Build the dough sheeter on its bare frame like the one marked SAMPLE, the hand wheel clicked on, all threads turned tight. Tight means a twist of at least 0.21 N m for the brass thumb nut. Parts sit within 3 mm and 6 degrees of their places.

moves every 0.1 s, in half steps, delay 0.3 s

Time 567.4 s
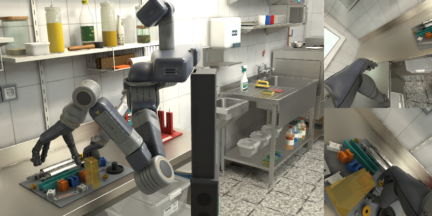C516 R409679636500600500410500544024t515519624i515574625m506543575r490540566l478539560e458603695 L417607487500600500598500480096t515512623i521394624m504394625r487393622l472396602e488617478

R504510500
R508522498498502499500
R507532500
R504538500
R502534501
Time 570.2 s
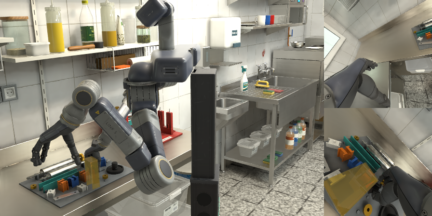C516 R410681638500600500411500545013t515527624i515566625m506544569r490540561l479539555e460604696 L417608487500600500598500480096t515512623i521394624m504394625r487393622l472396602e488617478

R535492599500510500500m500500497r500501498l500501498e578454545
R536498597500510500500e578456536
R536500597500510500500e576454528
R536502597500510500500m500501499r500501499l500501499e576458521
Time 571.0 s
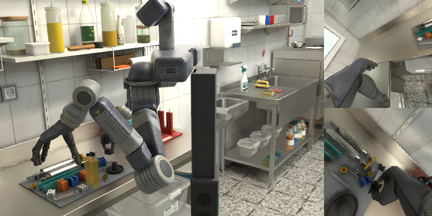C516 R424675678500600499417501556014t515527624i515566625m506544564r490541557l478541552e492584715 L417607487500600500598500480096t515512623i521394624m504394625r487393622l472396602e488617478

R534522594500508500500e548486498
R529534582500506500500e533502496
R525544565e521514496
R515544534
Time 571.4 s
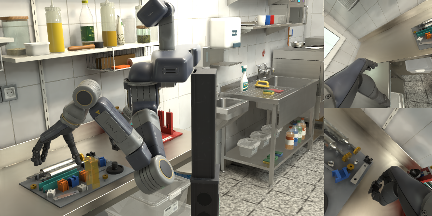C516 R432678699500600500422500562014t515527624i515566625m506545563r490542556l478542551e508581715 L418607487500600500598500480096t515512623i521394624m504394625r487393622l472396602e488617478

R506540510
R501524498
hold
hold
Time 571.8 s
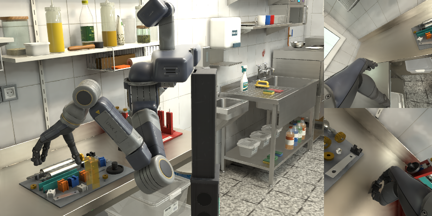C516 R437687713500600499423501564014t515527624i515566625m506545563r490542556l478542551e513583714 L417607487500600500598500480096t515512623i521394624m504394625r487393622l472396602e488617477

hold
hold
hold
R501498498
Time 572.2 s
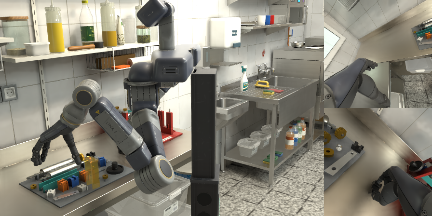C516 R437690713500600500424500564014t515527624i515566625m506545563r490542556l478542551e513586714 L417607487500600500598500480096t515512623i521394624m504394625r487393622l472396602e488617477

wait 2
R501498498501502498500
R499502497502504497500e497512498
R499504497e502516497
R503506499e507518495
R503504499e509512496
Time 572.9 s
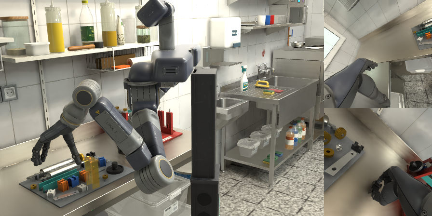C516 R436690713501600500424501565014t515527624i515566625m506545563r490542556l478542551e512586714 L417607487500600500598500480096t515512623i521394624m504394625r487393622l472396602e488617477

hold
R502498501
hold
hold
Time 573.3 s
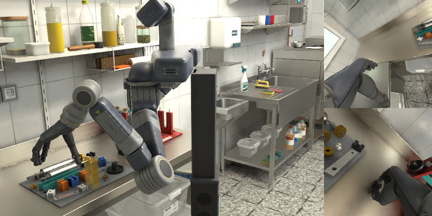C516 R436691712502600500425501566014t515527624i515566625m506545563r490542556l478542551e514590713 L417607487500600500598500480096t515512623i521394624m504394625r487393622l472396602e488617477

Rt501508498i501492498
Rt500499500i500499500
Rt500498500i500501500
Rt500498500i500503500
Rt500497500i500504500
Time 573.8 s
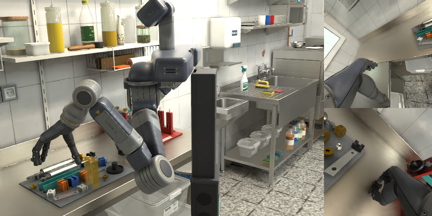C516 R436691712502600501425501566014t515526624i515566625m506545563r490542556l478542551e514590713 L417607487500600500598500480096t515512623i521394624m504394625r487393622l472396602e488617478

Rt500494500i500507500m500499503r500499502l500499501
R503500499m500500506r501497503l501497503
Rm500498507r500499506l500499504
Rm500500506r500499504l501498504
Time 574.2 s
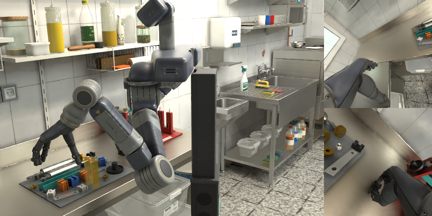C516 R436691712502600501425501566019t515523624i515569625m506545563r490542556l478542551e514590713 L418607487500600500598500480096t515512623i521394624m504394625r487393622l472396602e488617478

Ri500501500m500500505r500500503l501499506
R503486499r500500502
R503464499m500500502r500500502l500501503
R502442501502506501500m500500501r500500502l500500501
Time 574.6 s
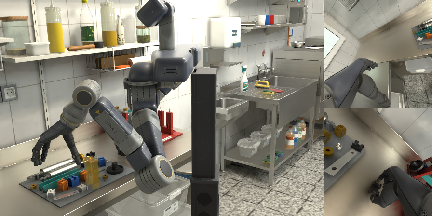C516 R436691712502600501425501566026t515518624i515575625m506543570r490540561l478540555e514590713 L417607487500600500598500480096t515512623i521394624m504394625r487393622l472396602e488617478

R500428500503514499500m500500501r500500502e495448509
R501430498501520498500r500500502
R502444497501520498500r500500502
R503466499501514498500
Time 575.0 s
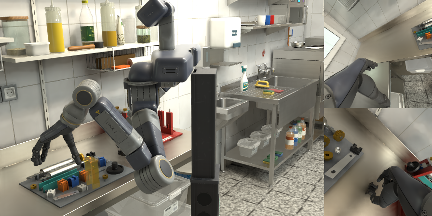C516 R436684713502600501426500567027t515518624i515576625m506543573r490540564l478539559e515585714 L417607487500600500598500480096t515512623i521394624m504394625r487393622l472396602e488617478

R503486499
R502496501500502500500
hold
R503500499
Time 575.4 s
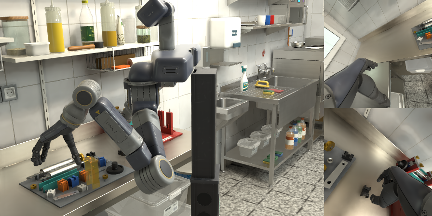C516 R436673712503600502435500576027t515518624i515576625m506544574r490540566l478539559e514578715 L417607487500600500598500480096t515512623i521394624m504394625r487393622l472396602e488617478

Rt500499500i500501500m500500501
Rt500493501i501509501m499501511r500499505l501500501
Rt500482501i503519501m498509531r499501525l501498514
Rt500475499i505526499m498538547r497527550l499510538
Rt500477498i505520498m498559539r497556550l493541547
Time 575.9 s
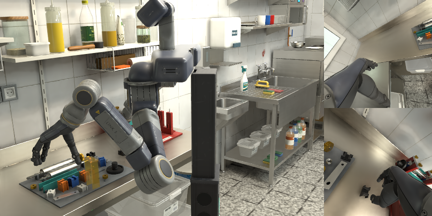C516 R436672712503600502436501577027t515518624i515576625m506543574r490540566l478539559e514577715 L417607487500600500598500480096t515512623i521394624m504394625r487393622l472396602e488617478

Ri503512498m500545520r499559530l492562530
Rm501527502r500542507l494552507
Rm500512499r500520498l499527494
Rr500509498l500511494
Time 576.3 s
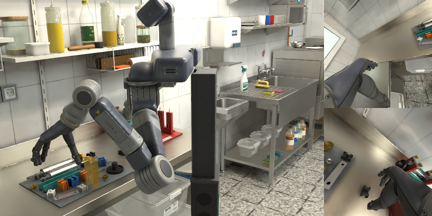C516 R436672712503600502436501577080t515494624i520602625m503576623r488562616l478548598e514577715 L417607487500600500598500480096t515512623i521394624m504394625r487393622l472396602e488617478

R503498499500502500500t500507501i500497501m500496500r500500499l500496502
R502498501501518498500t500515501i500488501m500488500r500489500l500488504
R500498500501536498500t500515501l500488504e471522502
R500504500504550498500t500512500i500490499m500488500r500489500l500490501
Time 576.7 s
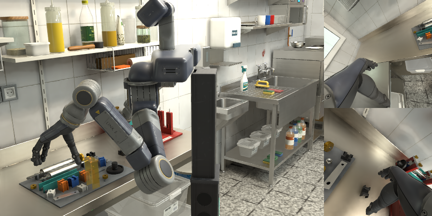C516 R436672712503600502436501577096t515488623i521604625m504605625r487605622l473598606e514577715 L417607487500600500598500480096t515512623i521394624m504394625r487393622l472396602e488617478

R502512501505560496500t500512500i500492499m500488500r500489500l500488500
R502514501504564493500t500513500i500490500m500488500r500489500e443552495
R502514501502564492500t500512500i500488500m500488500r500489500l500495500e440542493
R500512500501562494500t500509500i500488500m500489500r500489500l500498500
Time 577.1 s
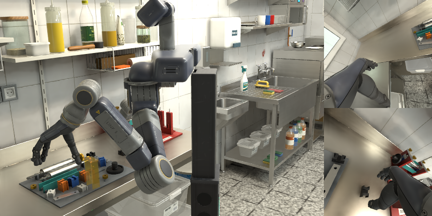C516 R436672713505600502456500590073t515504624i521592626m504592625r488594622l473586609e509582715 L418607487500600500598500480096t515512623i521394624m504394625r487393622l472396602e488617478

R502512501501562494500t500502500i500495500m500495500r500494500
R502514501500562493500t500502500i500495500m500496500r500495500
R502514501500562493500t500505499i500496499m500498499r500496500e454536480
R502514501500560493500t500501500i500497500m500499500e455528481
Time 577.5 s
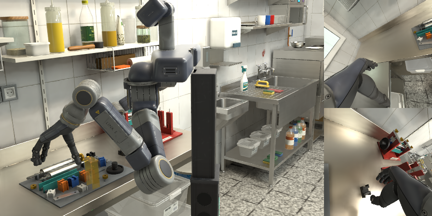C516 R436676713510599500503500600045t515518625i521578625m504577625r488580622l472576609e497593713 L417607487500600500598500480096t515512623i521394624m504394625r487393622l472396602e488617478

R502516501499554495500t500507499i500496500m500498500e464528482
R502522501499540497500t500499500i501500500m500500501e475524483
R503524502499522497500
R503516502498510499500i500502500m500501500
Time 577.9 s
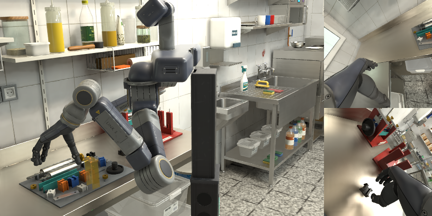C516 R436679713514599494548499588037t515522624i520573625m504573625r488574622l472576609e487601709 L418607487500600500598500480096t515512623i521394624m504394625r487393622l472396602e488617478

hold
hold
hold
R501502498
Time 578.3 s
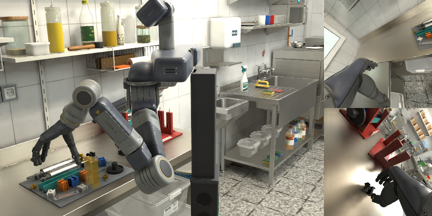C516 R436683713515598490565498576037t515521624i521573625m504573626r488574622l472576609e483606706 L417607487500600500598500480096t515512623i521394624m504394625r487393622l472396602e488617478

R501506498502498501500
R500510500
R502510501
R501510498500498500500
R501510498
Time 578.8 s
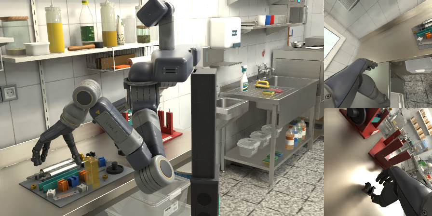C516 R436684713514599490564498576038t515521624i521573625m504573625r488574622l472576609e483606706 L417607487500600500598500480096t515512623i521394624m504394625r487393622l472396602e488617478

R501510498
R502510501
R502510501
R503510499
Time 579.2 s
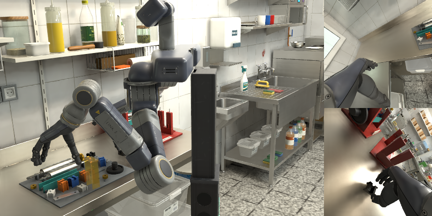C516 R436686713514599491564498577038t515521624i521573625m504573625r488574622l472576609e483607705 L417607487500600500598500480096t515512623i521394624m504394625r487393622l472396602e488617478

R503510499
R500512500
R500512500
R503510499
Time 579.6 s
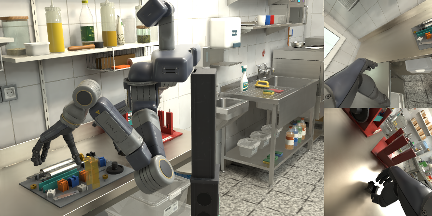C516 R436689713514599491564498577038t515521624i521573625m504573625r488574622l472576609e482608705 L417607487500600500598500480096t515512623i521394624m504394625r487393622l472396602e488617478

R503510499502500501500
R503510499
R502510501
R502508501
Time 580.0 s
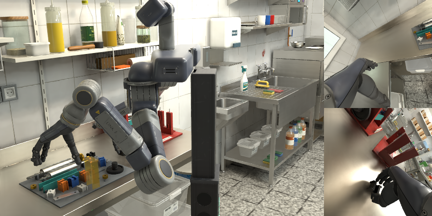C516 R436691713514599491563498577038t515521624i521573625m504573625r488574622l472576609e482610704 L417607487500600500598500480096t515512623i521394624m504394625r487393622l472396602e488617478

R503504499
hold
hold
Rt501504500i500494500m500495500
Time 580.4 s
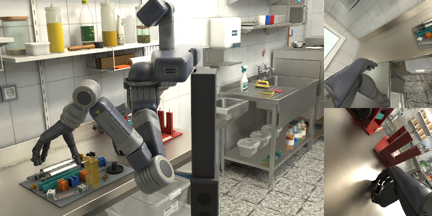C516 R436694713514599491564498577038t515521624i521573625m504573625r488574622l472576609e481611703 L417607487500600500598500480096t515512623i521394624m504394625r487393622l472396602e488617478

Rt501509501i500491501m500490500
Ri500491501m500490500
Ri500490499
Rt501508499i500487498m500491499
Rt501513497i500487497m500489497
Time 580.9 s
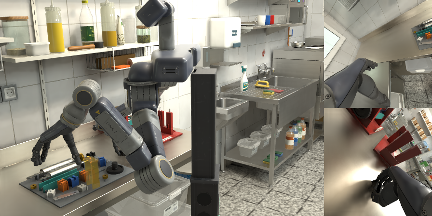C516 R436694713514599491564498577030t516524624i521569626m504569626r488574622l472576609e481611703 L417607487500600500598500480096t515512623i521394624m504394625r487393622l472396602e488617478

Rt502518495
Rt502521494
Rt502524493
Rt502527492
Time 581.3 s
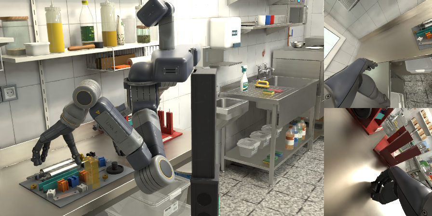C516 R436694713514599491564498577025t516524626i521563627m504563626r488574622l472576609e482611703 L417607487500600500598500480096t515512623i521394624m504394625r487393622l472396602e488617478

hold
hold
R502474501
R503446502e508472518
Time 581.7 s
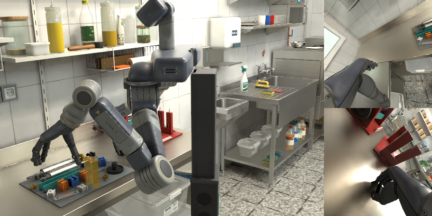C516 R436694713514599491563498577024t516525625i521564627m503563626r488574622l472576609e481611703 L417607487500600500598500480096t515512623i521394624m504394625r487393622l472396602e488617478

R506422506e514460527
R512408512e523458527
R522404522498498499500e532454528
R531408534e535434532
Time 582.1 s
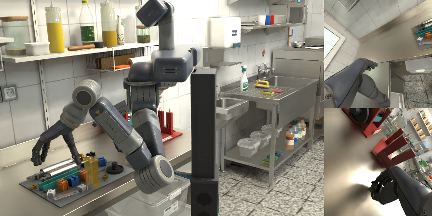C516 R436686713514599491564498577024t517526625i521565627m503564627r488574622l472576609e483608705 L417607487500600500598500480096t515512623i521394624m504394625r487393622l472396602e488617478

R537416544500498500500e538412534
R543422550500498500500e541406529
R548428556e552428518
R553434561498498499500e561448510
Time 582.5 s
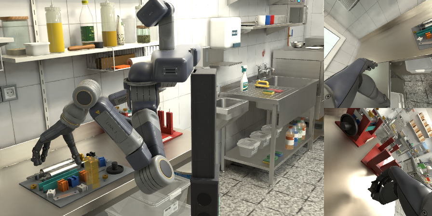C516 R441666719514599491563498578024t517526625i521565627m503564627r488574622l472576609e489597711 L418607487500600500598500480096t515512623i521394624m504394625r487393622l472396602e488617478

R557444565e564454505
R559452569500498500500e557460501
R558468568e555470497
R553488561e547484495
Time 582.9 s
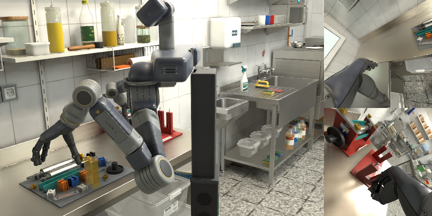C516 R452651731514599491561498579024t517526625i521565627m503564627r488574622l472576609e501581716 L417607487500600500598500480096t515512623i521394624m504394625r487393622l472396602e488617478

R533512538e525502496
R514528515e503514499
R503524502
hold
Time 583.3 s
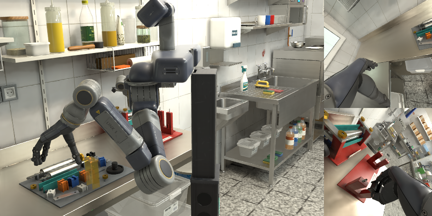C516 R463647745514599491561499579024t517526625i521565627m503564627r488574622l472576609e513574715 L418607487500600500598500480096t515512623i521394624m504394625r487393622l472396602e488617477

hold
hold
hold
hold
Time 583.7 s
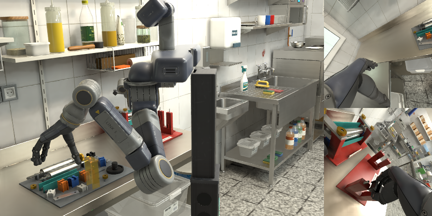C516 R464651746515599491561498579024t517526625i521565627m503564627r488574622l472576609e513576715 L417607488500600500598500480096t515512623i521394624m504394625r487393622l472396602e488617477

R503498499
hold
hold
hold
hold
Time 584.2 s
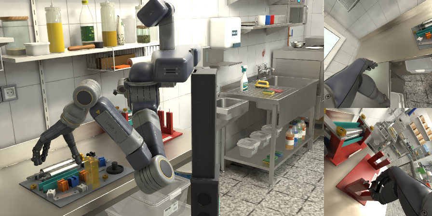C516 R464651746514599491561498579024t517526625i521565627m503564627r488574622l472576609e513576715 L418607487500600500598500480096t515512623i521394624m504394625r487393622l472396602e488617477

R502500497500496500500
R499504495501492498500
R500506496
R500508496
R501508498
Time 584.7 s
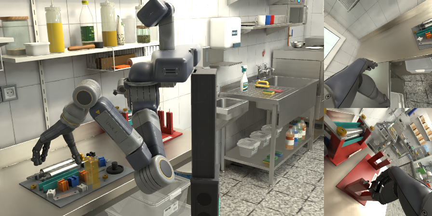C516 R464651746515599491560498580024t517526625i521565627m503564627r488574622l472576609e513576715 L418607487500600500598500480096t515512623i521394624m504394625r487393622l472396602e488617477

R503508499
R503508499
R500508500
R500504500
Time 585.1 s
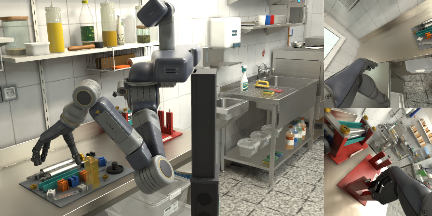C516 R464653745516598492558497581024t517526625i521565627m503564627r488574622l472576609e513577715 L417607487500600500598500480096t515512623i521394624m504394625r487393622l472396602e488617477

hold
hold
hold
R503518499
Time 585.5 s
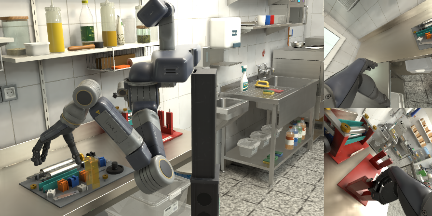C516 R464655745516598492558497581024t517526625i521565627m503564627r488574622l472576609e512578715 L417607487500600500598500480096t515512623i521394624m504394625r487393622l472396602e488617477

R503538499
R501548498e489526498
R500550500502500501500e487520499
R503548499
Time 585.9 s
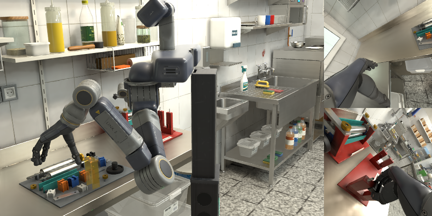C516 R464658745516598492558498581024t517526625i521565627m503564627r488574622l472576609e512579715 L418607487500600500598500480096t515512623i521394624m504394625r487393622l472396602e488617477

R503546499502500501500
R503536499
R501526498
R501512498
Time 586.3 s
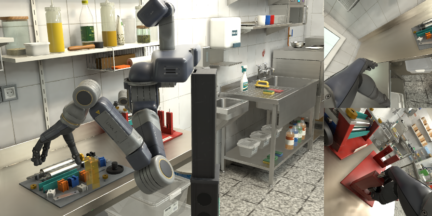C516 R464669746515599493558497581024t517526625i521565627m503564627r488574622l472576609e510585714 L417607487500600500598500480096t515512623i521394624m504394625r487393622l472396602e488617478

hold
R503498499
hold
Rt498504499i500491497m500493497
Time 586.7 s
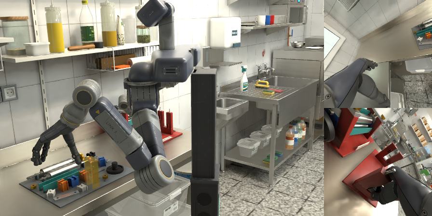C516 R464674745515599493558497581024t517526625i521565627m503564627r488574622l472576609e509589714 L417607487500600500598500480096t515512623i521394624m504394625r487393622l472396602e488617477

Rt499501500i500497499m500498499
Rt500499500i500501500m500501500r500501500l500501500
R501498498t500500499i500503500m500503500r500503500l500503500
Rt500499499i500504500m500504500r500504500l500504500
Rt500497500i500505500m500505500r500505500l500505500
Rt499493500i500510499m500509499r500508500l501506500
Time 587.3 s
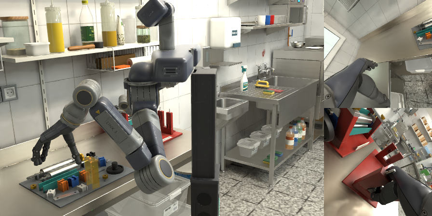C516 R464674746515599493558497581027t516523626i521565627m503564627r488574622l472576609e509589714 L418607488500600500598500480096t515512623i521394624m504394625r487393622l472396602e488617477

Rt499496500i500507499m501507499r500504500l500505500
Rt499499499i500503499m501504499r500500499l500501500
Rr500495500l500497500
R503496499r500494500l500494500
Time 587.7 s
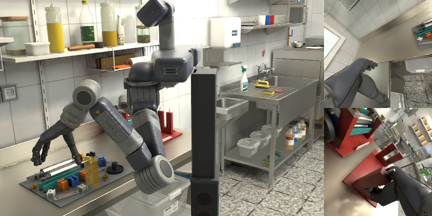C516 R464674745515599493558497581035t516521625i521571626m503570626r488580622l472582609e509589714 L417607487500600500598500480096t515512623i521394624m504394625r487393622l472396602e488617477

R501474498r500495500l500494500
R501448498
R503424499e510454506
R503410499r500499500e513444505
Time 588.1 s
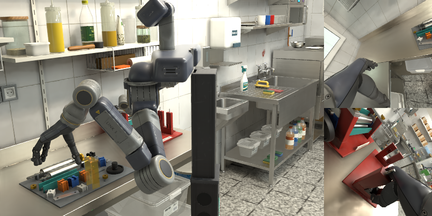C516 R464673746515599493558497581040t515520624i521575626m504574625r488578622l473581609e509589714 L417607487500600500598500480096t515512623i521394624m504394625r487393622l472396602e488617477

R494404494e510450503
R485416486502498501500e501456503
R473460479
R466504475501500503500
